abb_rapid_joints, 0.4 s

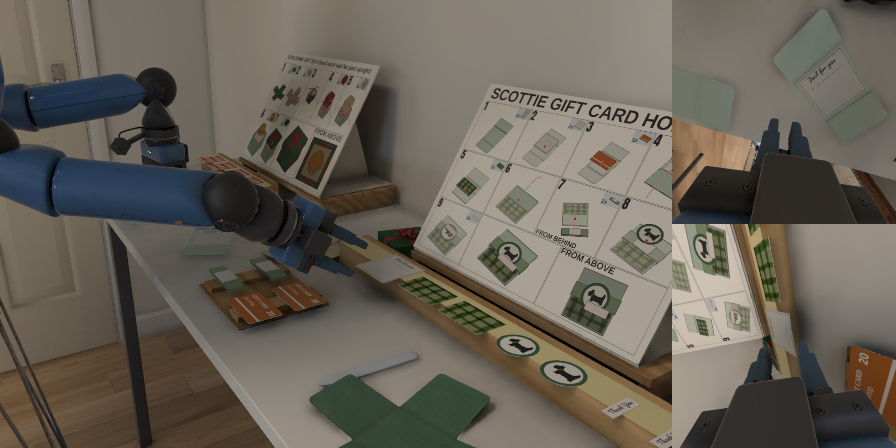R joints 45 -8 92 44 -40 35, 473 -470 79, 82 -19 -54, -52 13 -84, 36. L joints -33 11 86 0 -97 27, 436 -17 67, 0 0 -100, -11 -99 0, 16. Torso joints 812. Base. Camera -162 -1059 452, 67 65 -35, 70 -72 -1
T_ROB_R: MoveAbsJ [45.1,-8.1,91.8,43.9,-39.7,35.5], vmax, fine, tool0;
T_ROB_R: g_MoveTo 36.5;
T_ROB_L: MoveAbsJ [-33.1,11.0,86.4,-0.1,-97.3,26.7], vmax, fine, tool0;
T_ROB_L: g_MoveTo 16.0;
Set_torso [811.8];
Set_base [0.0,0.0,0.0];

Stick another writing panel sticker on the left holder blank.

T_ROB_R: MoveAbsJ [44.0,-7.4,90.9,41.5,-37.7,38.1], vmax, fine, tool0;
T_ROB_L: MoveAbsJ [-33.2,11.0,86.3,-0.1,-97.3,26.7], vmax, fine, tool0;
Set_base [-0.1,-0.1,0.0];
